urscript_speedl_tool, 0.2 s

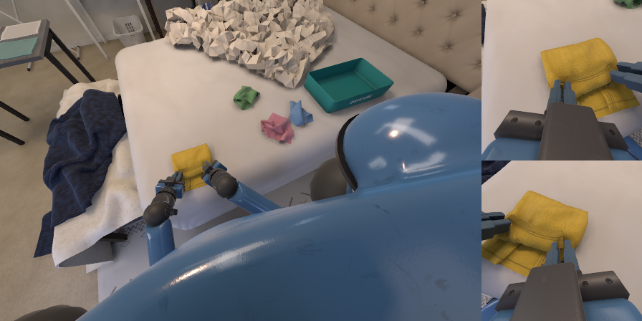R -152 650 322, -47 61 64, 62 -28 73, 13. L -273 650 277, -4 56 83, 99 14 -5, 8. Base. Camera 691, 0 88 48, 100 0 0

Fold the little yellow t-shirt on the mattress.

speedl(in_tool([0.000, 0.000, 0.000, 0.00, 0.00, 0.00]), a=5) # right
rq_move(213) # right
speedl(in_tool([0.000, 0.000, 0.000, 0.00, 0.00, 0.00]), a=5) # left
rq_move(214) # left
set_base([0.000, 0.000, 0.00])
